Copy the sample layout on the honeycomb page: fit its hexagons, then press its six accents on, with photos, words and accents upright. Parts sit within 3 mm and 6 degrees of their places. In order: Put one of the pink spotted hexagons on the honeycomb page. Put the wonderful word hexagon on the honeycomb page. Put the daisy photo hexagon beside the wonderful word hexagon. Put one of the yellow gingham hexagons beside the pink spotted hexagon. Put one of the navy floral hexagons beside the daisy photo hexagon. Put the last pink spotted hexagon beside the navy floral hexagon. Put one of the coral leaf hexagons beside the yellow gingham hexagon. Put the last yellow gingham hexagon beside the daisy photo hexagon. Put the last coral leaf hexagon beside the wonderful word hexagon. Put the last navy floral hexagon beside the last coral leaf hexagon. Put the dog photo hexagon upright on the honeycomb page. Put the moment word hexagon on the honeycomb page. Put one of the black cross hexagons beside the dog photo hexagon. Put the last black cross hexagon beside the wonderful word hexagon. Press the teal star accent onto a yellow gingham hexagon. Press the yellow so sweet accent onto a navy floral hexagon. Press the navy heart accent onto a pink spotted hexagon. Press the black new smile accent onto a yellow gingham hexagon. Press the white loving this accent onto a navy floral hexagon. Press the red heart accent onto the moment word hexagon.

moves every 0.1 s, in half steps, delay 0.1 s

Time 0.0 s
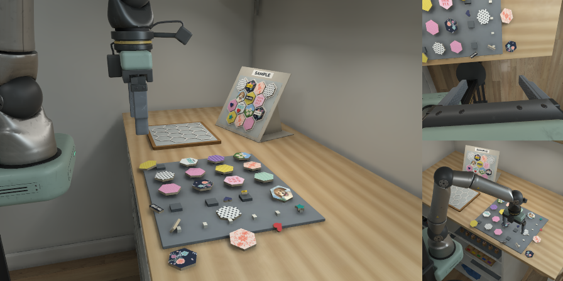C518 R469543400500600500529500404110e401449448

hold
R501508507
R503518519
R507536537
R509558558500500500460
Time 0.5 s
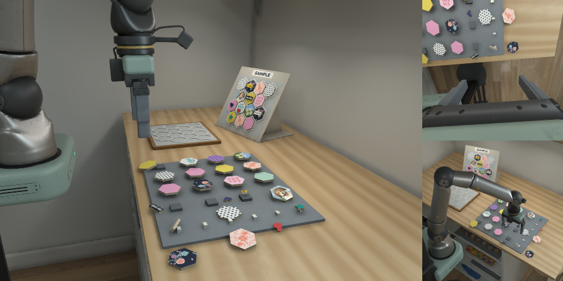C518 R470547404500600500529500404110e402449449

R512572572500500500460
R512580578500502500481
R512584582
R511584584
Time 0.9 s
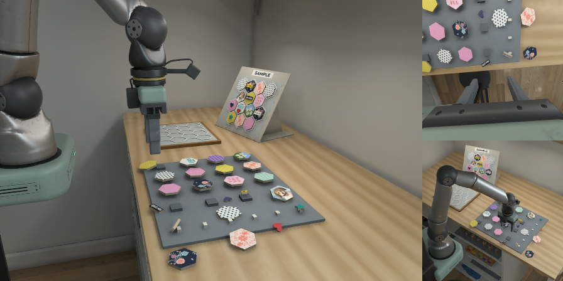C518 R472563419500600500528500404062e406450450

R512584582
R514584579
R511578569
R508568555
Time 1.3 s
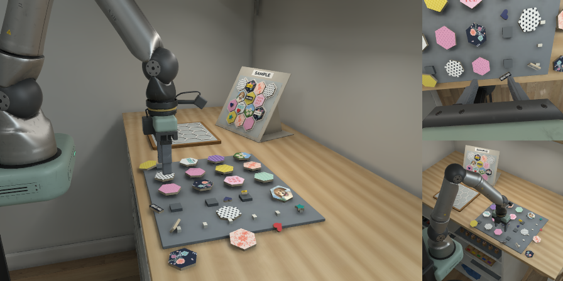C518 R475582437499600500528500404062e417453452

R506554535
R503538519
R501520507
hold
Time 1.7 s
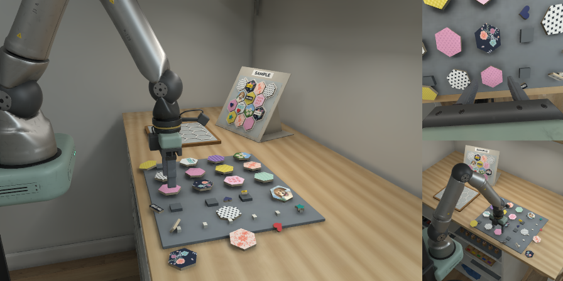C518 R476592444500600500528500404062e427458454

R500500500
hold
hold
R500508500
R500518500
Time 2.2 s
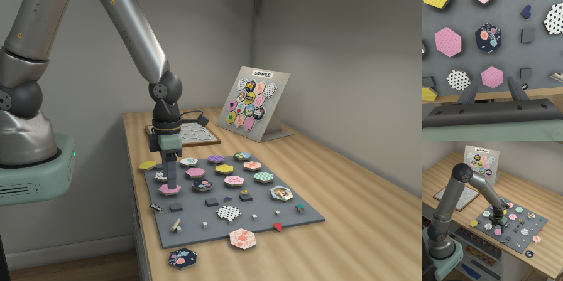C518 R476593444500600500528500404062e427458453

R500522500
R500520500
R502514501
R500510500
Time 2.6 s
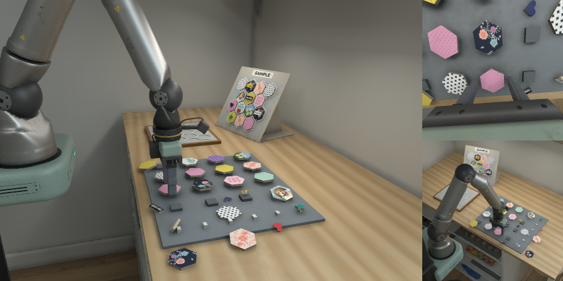C518 R476598444500600500528500404062e431461453

hold
hold
R500500500500500500489
hold
hold
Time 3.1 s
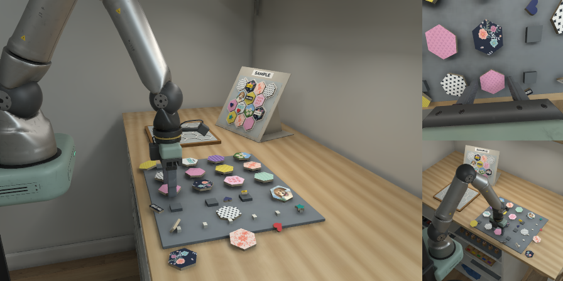C518 R476598444500600500528500404062e432461453

hold
R500500500500500500492
hold
hold
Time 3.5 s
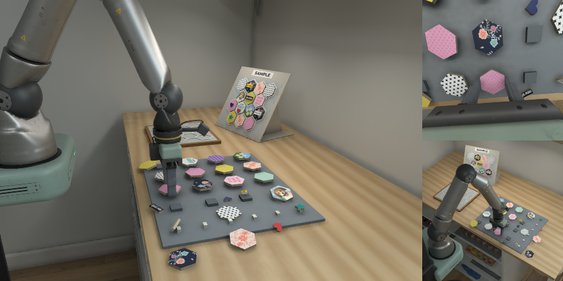C518 R476598444500600500528500404049e432461453

hold
R500500500500500500493
R500500500500500500504
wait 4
R501482503
R500462511
R494454543
R492458579
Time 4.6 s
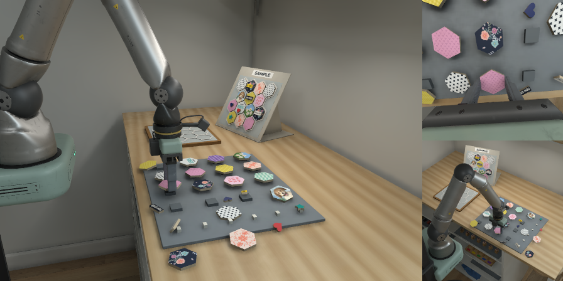C518 R476594445500600500528500404049e428459454

R490472606
R487486618
R485496623
R485500623
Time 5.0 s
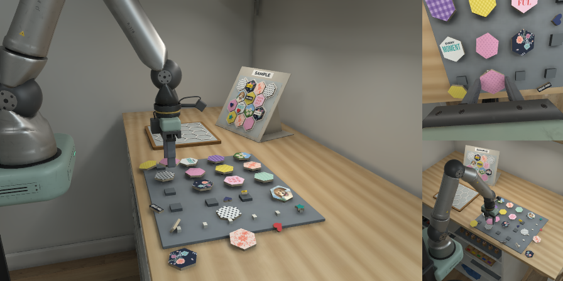C518 R474587467500600500528500404049e421455464

R487500624
R487500624
R486500621
R488500622
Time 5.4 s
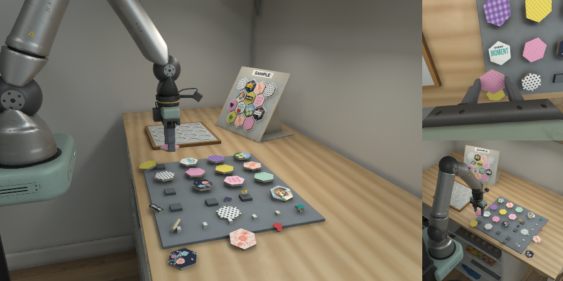C518 R470587495500600500528500404049e420456475

R487500624
R487500624
R487500624
R488500622
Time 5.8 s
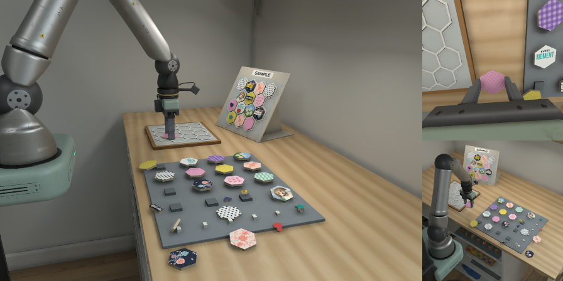C518 R467587522500600500528500404049e420459488

R488500622
R488500622
R487502624
R487502624
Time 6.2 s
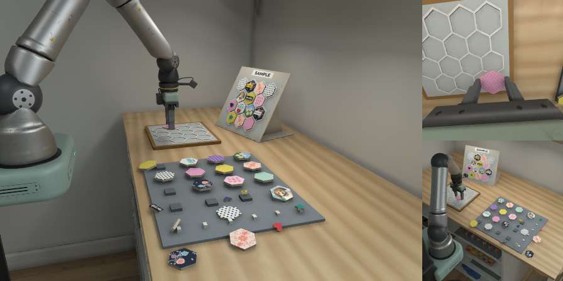C518 R464587550499600500528500404049e421466501

R486504621
R488510616
R490522600
R491534576
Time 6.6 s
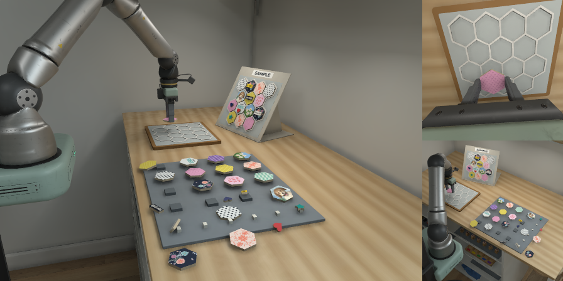C518 R461588577500600500528500404049e421476516

R495536543
R499530519
R500516504
R500506500
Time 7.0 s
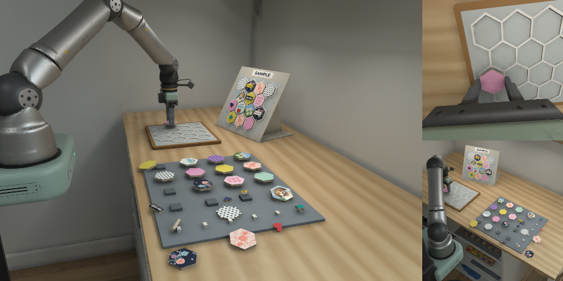C518 R460596588500600500528500404049e422485524

hold
R501500498500498500500
hold
hold
